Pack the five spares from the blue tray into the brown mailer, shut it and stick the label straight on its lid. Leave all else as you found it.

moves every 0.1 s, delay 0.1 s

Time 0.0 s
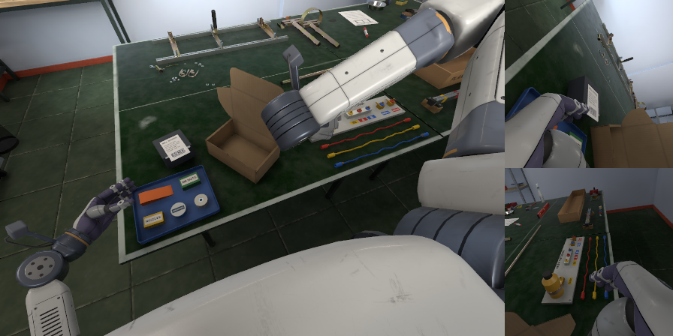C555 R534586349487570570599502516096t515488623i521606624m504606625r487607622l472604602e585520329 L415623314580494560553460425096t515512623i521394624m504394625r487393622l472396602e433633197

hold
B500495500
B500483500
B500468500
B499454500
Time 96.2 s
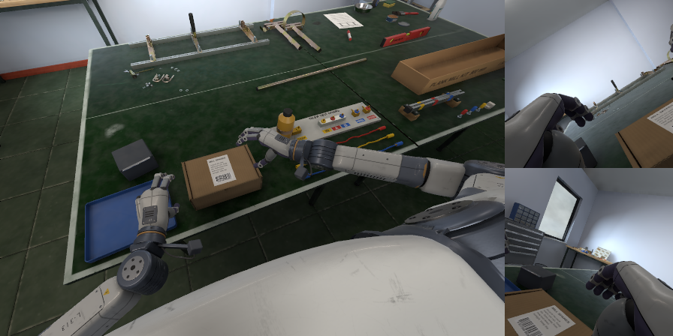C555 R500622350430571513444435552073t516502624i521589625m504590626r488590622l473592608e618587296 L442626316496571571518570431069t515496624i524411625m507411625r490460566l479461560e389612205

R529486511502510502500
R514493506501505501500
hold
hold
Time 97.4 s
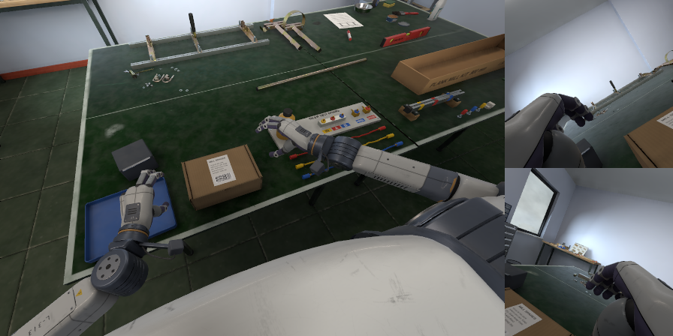C555 R512616355432569524452433557070t515504625i521589625m504590626r488590622l473592608e623587285 L438623315499571570518569430069t515496624i524411625m506411625r490460566l479461560e385607203

hold
hold
hold
hold
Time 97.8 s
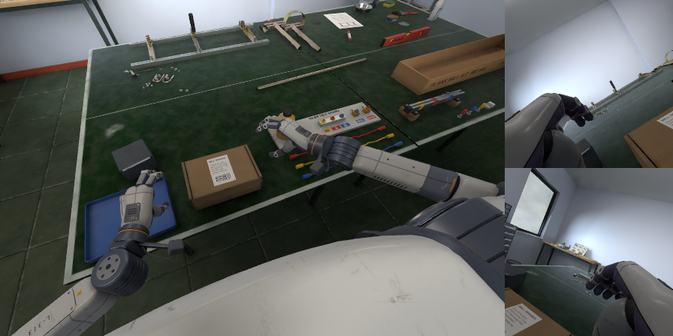C555 R512616355432569524452433557070t515504625i521589625m504590626r488590622l473592608e623587285 L438623315499571570518569430069t515496624i524411625m506411625r490460566l479461560e385607203

done
